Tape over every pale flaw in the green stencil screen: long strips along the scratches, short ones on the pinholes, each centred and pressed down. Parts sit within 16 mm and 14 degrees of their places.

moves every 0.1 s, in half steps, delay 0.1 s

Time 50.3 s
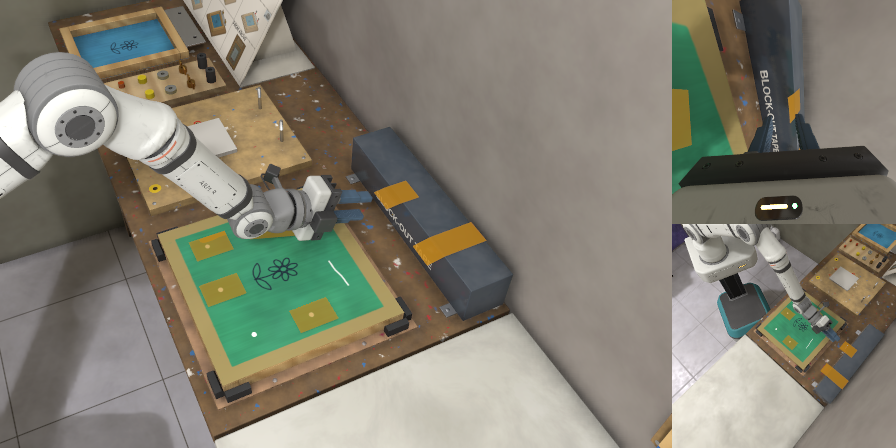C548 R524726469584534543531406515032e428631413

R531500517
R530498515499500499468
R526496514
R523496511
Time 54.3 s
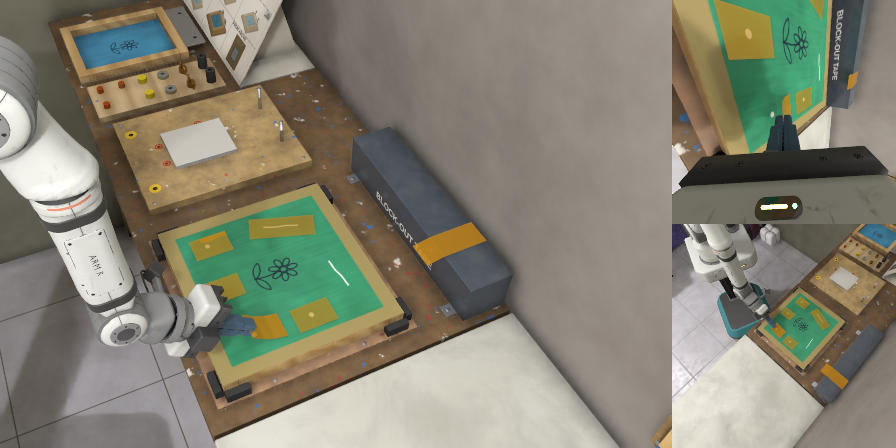C548 R475735405568565534558424529000e422604382

R487520493
R494514497
R500508500
hold
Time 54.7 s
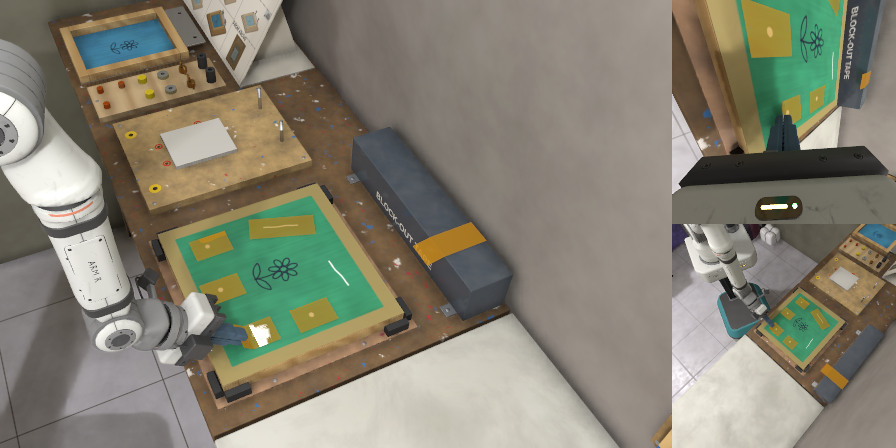C548 R474737404567566534559425530000e424606382

R501506501
R501506501500500503513
hold
hold
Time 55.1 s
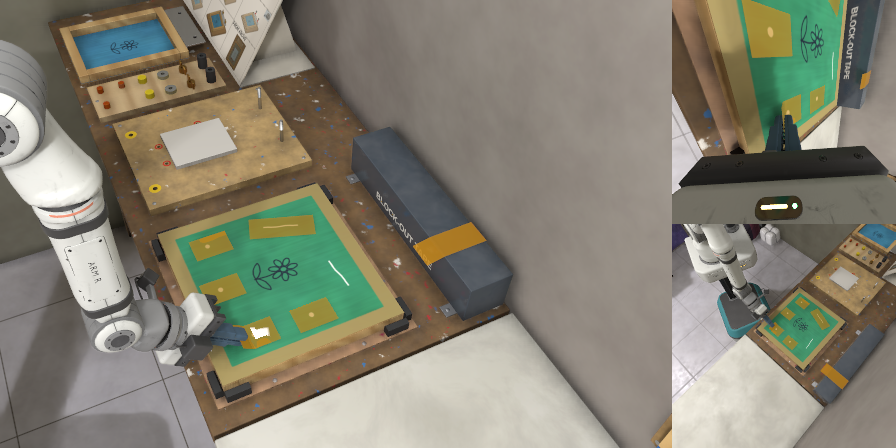C548 R474737404567566534559425530010e424606382

hold
hold
R497504500
R497500500
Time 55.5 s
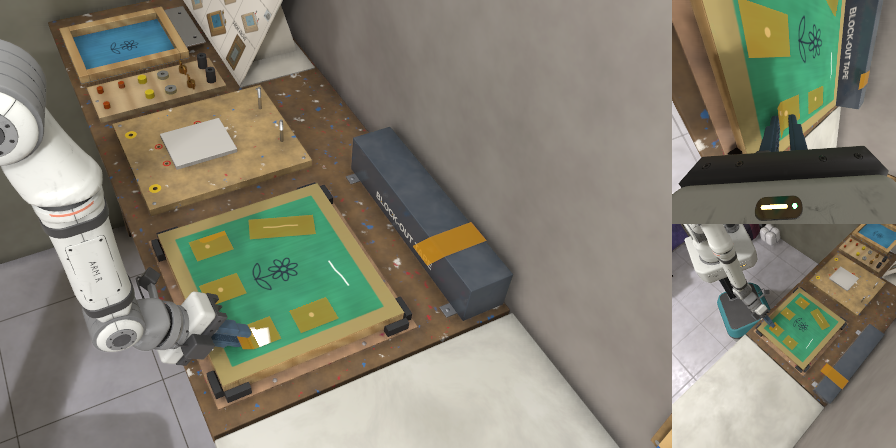C548 R474737404567566534559425530013e424606382

R494498497
R490498496
R479498490499500501500
R473498487
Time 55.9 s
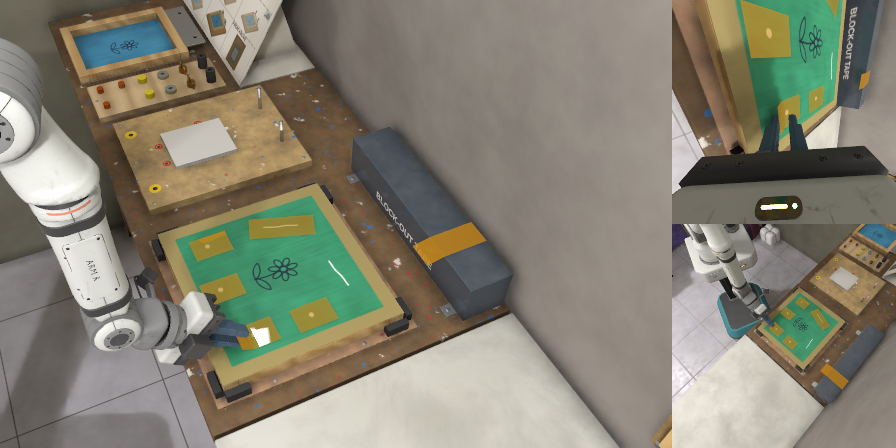C548 R472736404566567534560425530013e423605381

R482498490
R493498496
hold
hold
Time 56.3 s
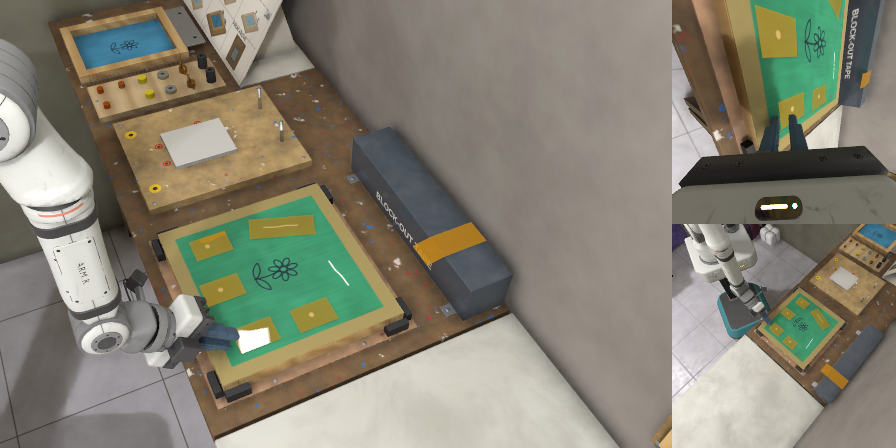C548 R470736402566567534560426530013e422604381

R507492504500500500487
R517484508
R540484520
R561492529
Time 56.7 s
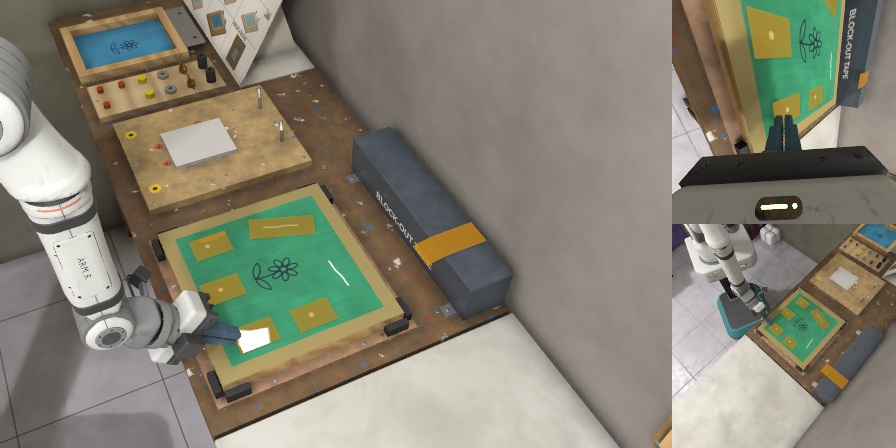C548 R473734404566567534560426530000e421602381

R571506536
R564516532
R541526521
R521530510
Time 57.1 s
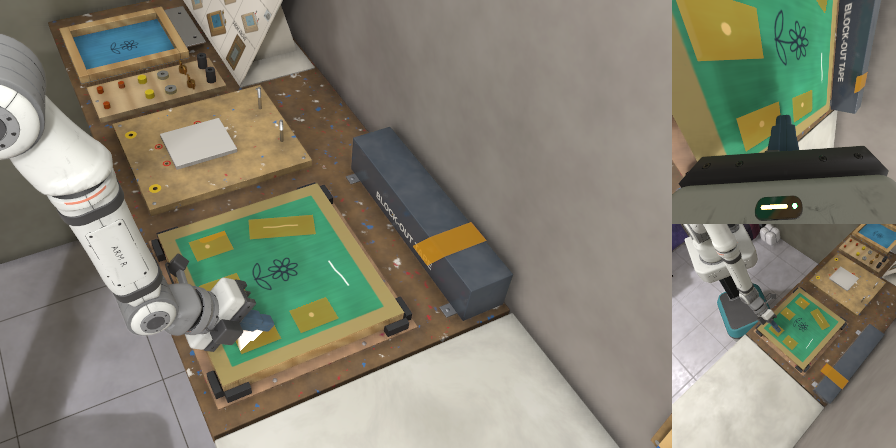C548 R486737410566567534560426530000e424607384

R506522503
R499512499
R489512494
R476510487
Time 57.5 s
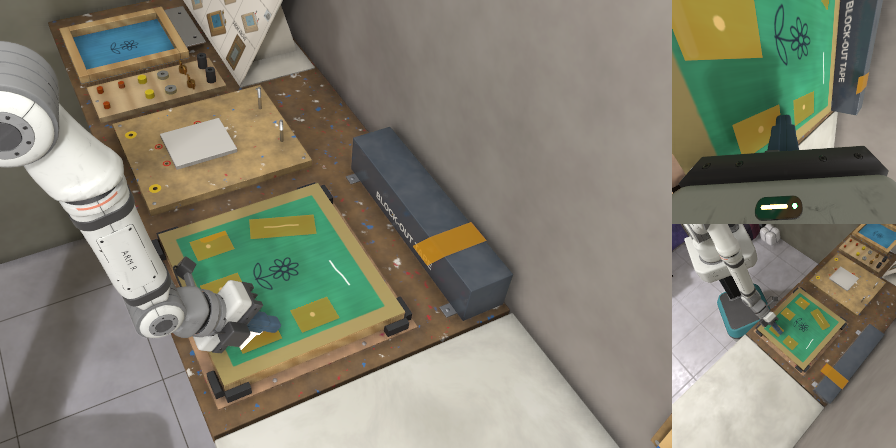C548 R486738411567566534558425530000e426609385

R462510482
R453510476
R449512475
R449510475
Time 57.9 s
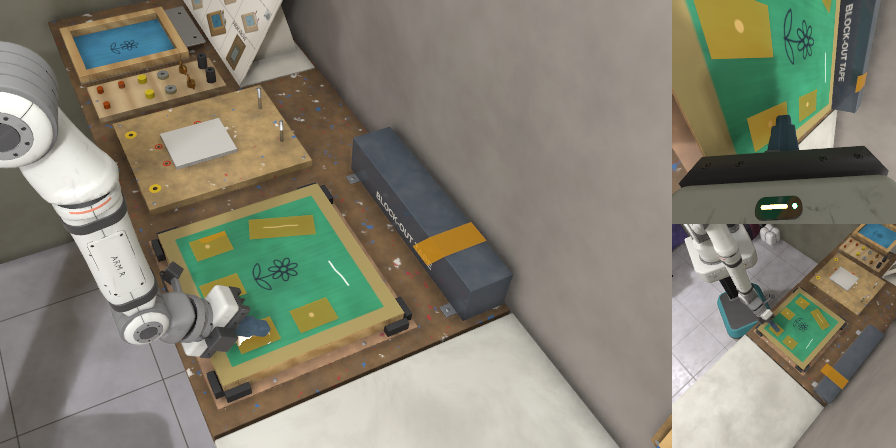C548 R481738408568565534557424530000e425608384

R449510475
R449510475
R465510482
hold
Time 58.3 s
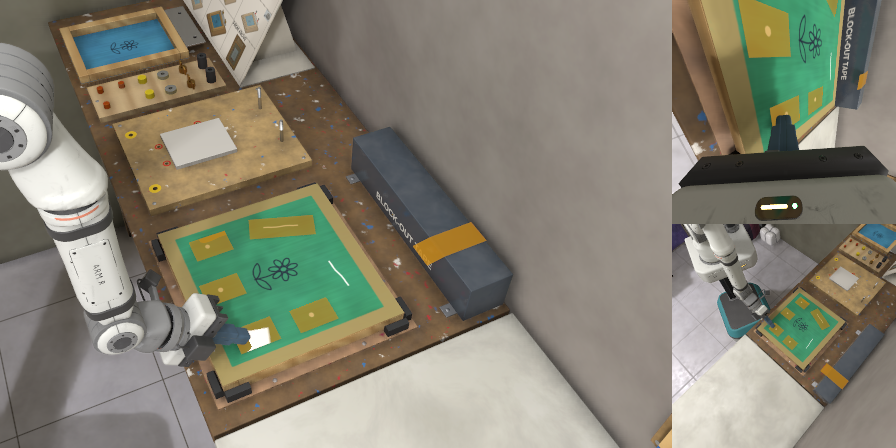C548 R474738404568564535557424529000e425607382

hold
R499490499
R514470508499500504532
R548458525501500496500
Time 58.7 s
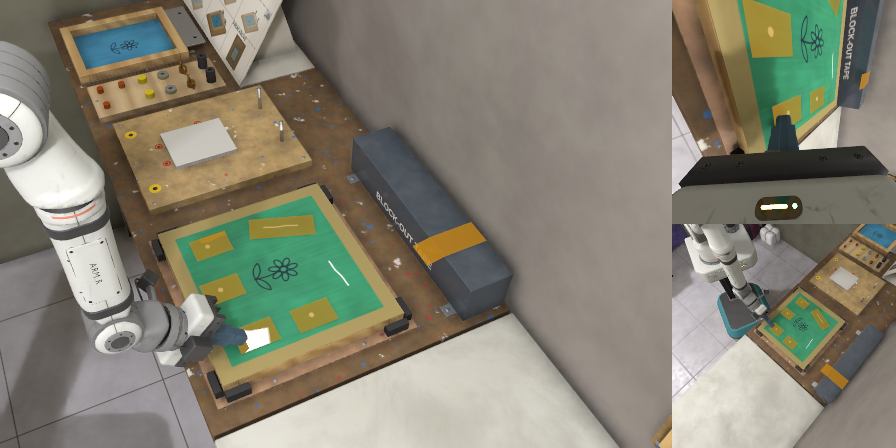C548 R475735405567566534559425530000e423604381

R577464539504500490500
R595476546506500489500
R599482548508500486500
R598484549508500483500
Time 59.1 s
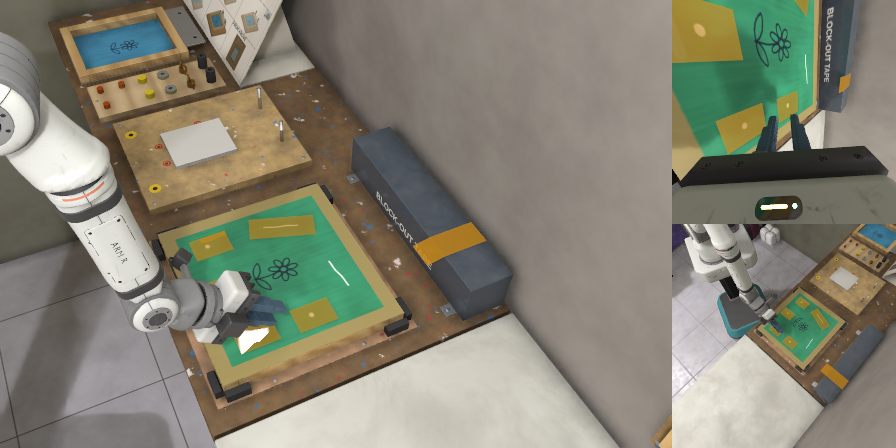C548 R492729414572559537553419527027e423606384

R598486549510500482500
R598486549510500482500
R599488548510500482500
R598490549508500483500
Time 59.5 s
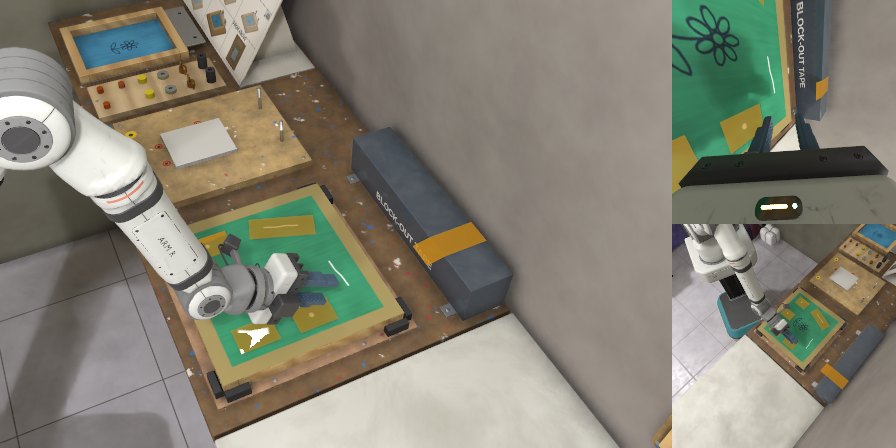C548 R513727424579547540542412521032e429614388

R598492549508500483500
R592494546507500484500
R585498542507500487500
R568502534504500490500
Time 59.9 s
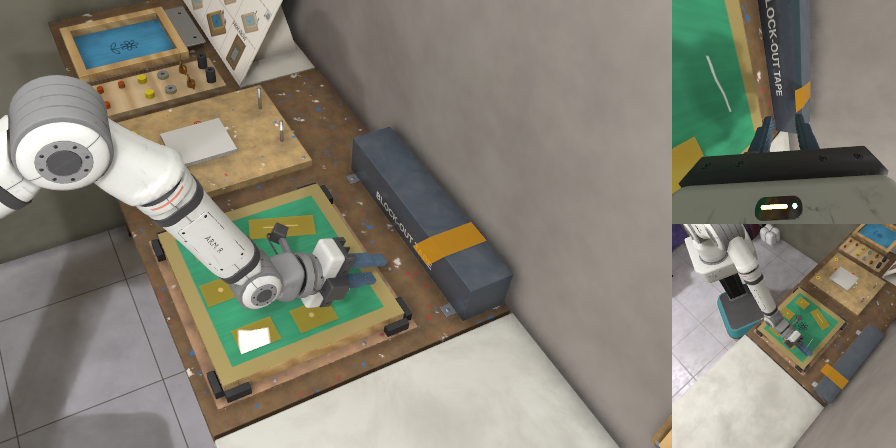C548 R532725433583537542533407516032e435626392

R550504524
R524504513
R507500504
hold
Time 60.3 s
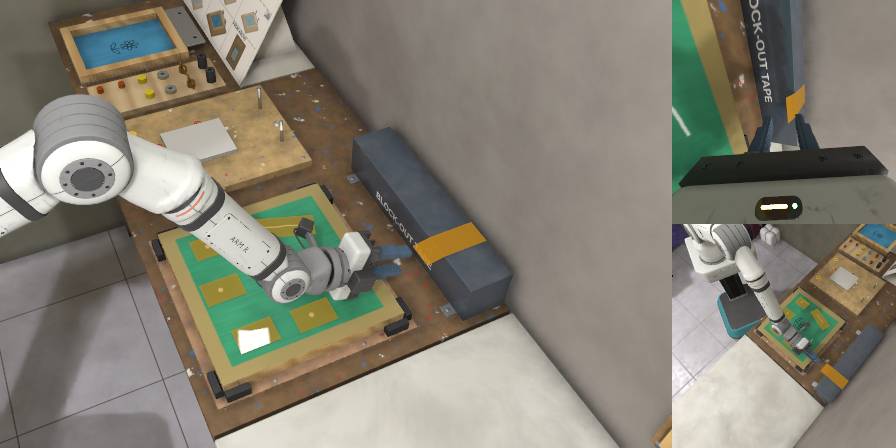C548 R538726437584534543531406516032e437631394

hold
R514500506
R531498514
R548500525
R555498529500500500468
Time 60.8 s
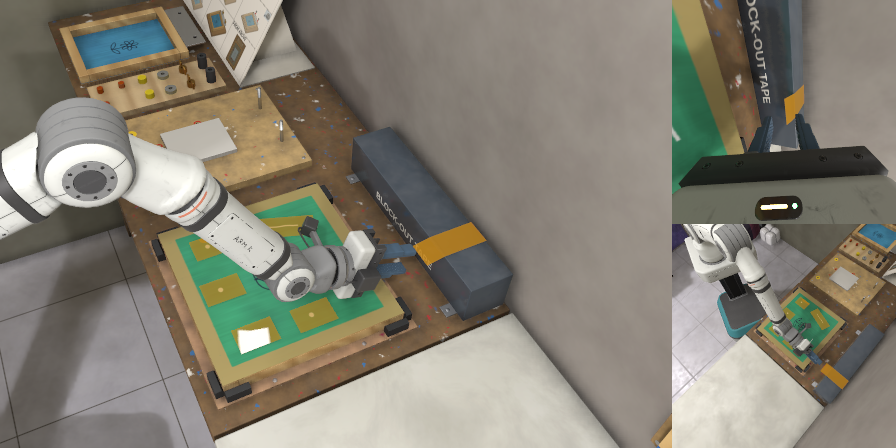C548 R543726439584534543531406516032e438634394

R548496525
R534490517
R516492507
hold
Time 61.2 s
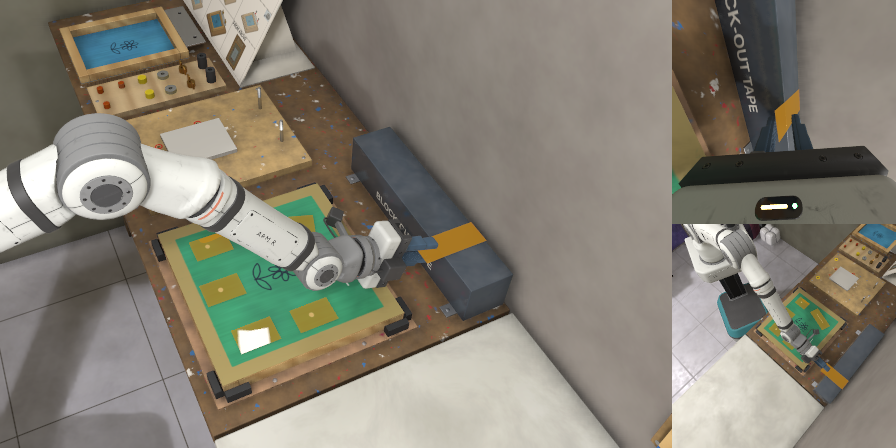C548 R551725443584534543530406516013e440639396

R500500500
hold
hold
hold
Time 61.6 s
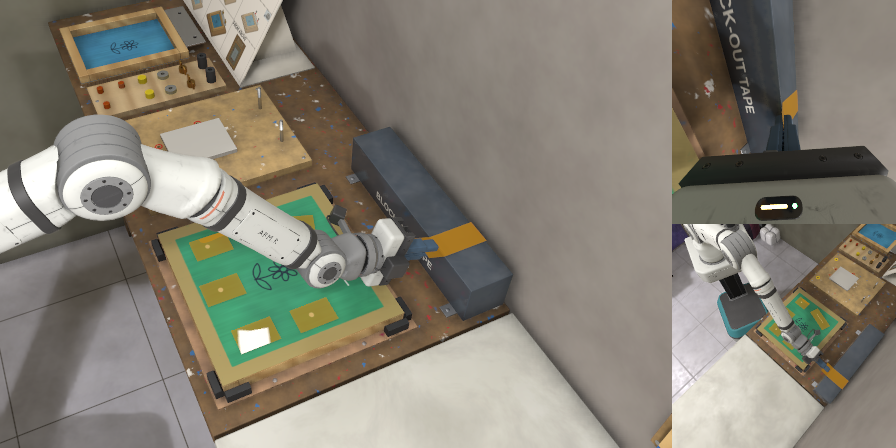C548 R551725443584534543531406516000e440639396

hold
R511480506
R523460511
R535436518501500499500
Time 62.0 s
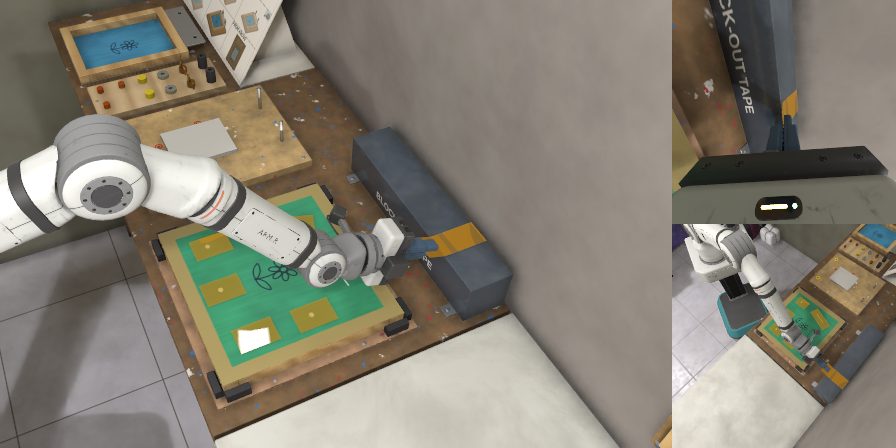C548 R552722444584534542531406516000e439638396

R531436517
R527426515501508501500
R520432511501516501500
R504442504501524501500
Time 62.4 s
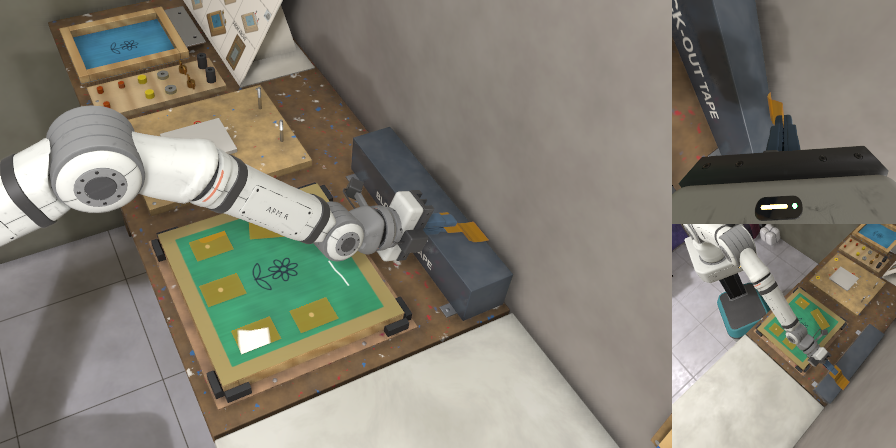C548 R559709447585535540532406514000e437634397

R487454496500528503500
R473464490501534504500
R462478485501538504500
R453490479500542506500
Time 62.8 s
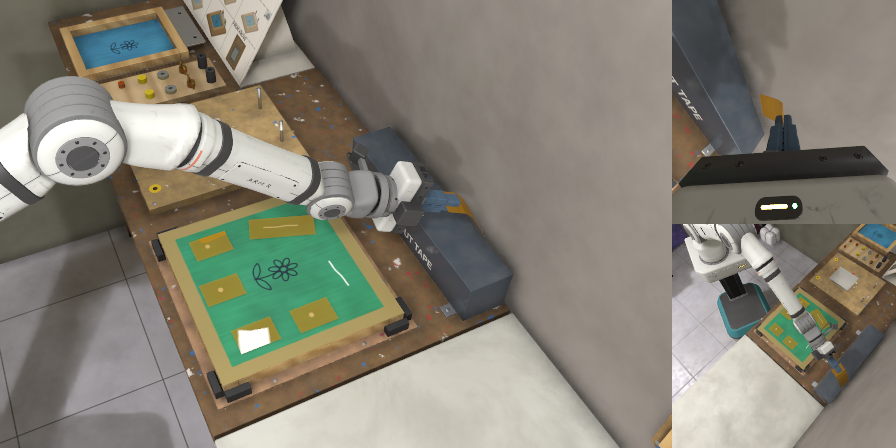C548 R556700446591536522536407506000e431626402

R450496479500542506500
R452500478501542507500
R455502480501542507500
R455506480500542506500
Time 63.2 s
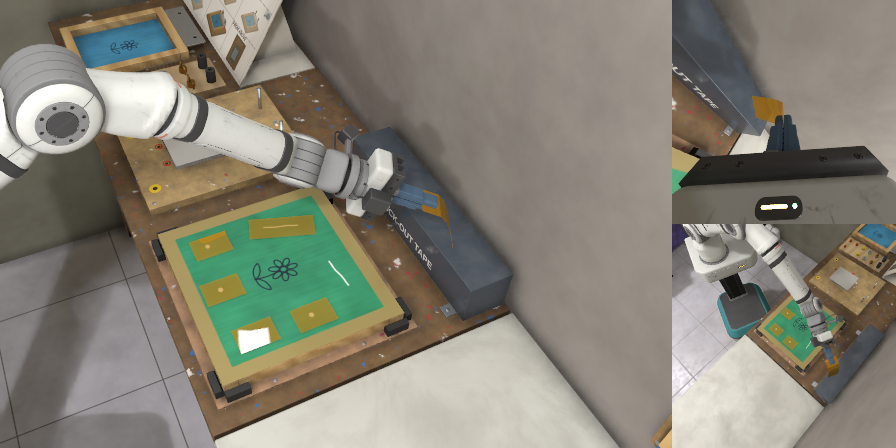C548 R546699442592540496540408494000e426622407

R456508482500542506500
R456510482500542506500
R456512482500542506500
R456516482501542504500
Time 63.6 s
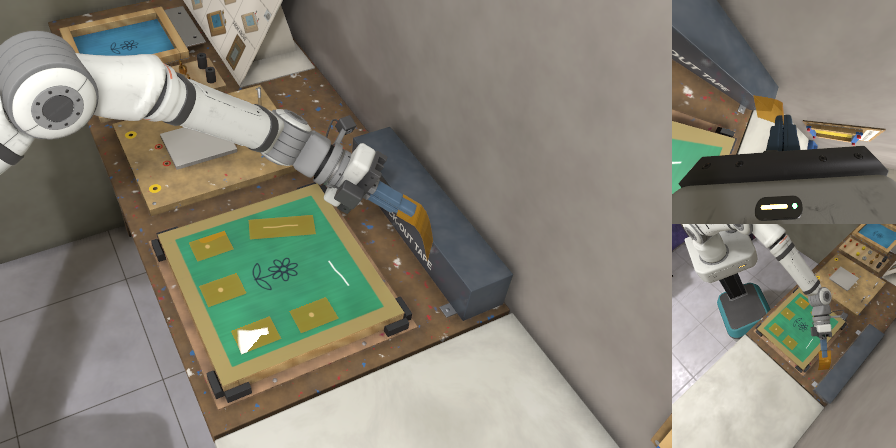C548 R537701439585544470540410482000e423624413

R456520485501542504500
R458522483500542506500
R458526486500542506500
R456528485501542504500
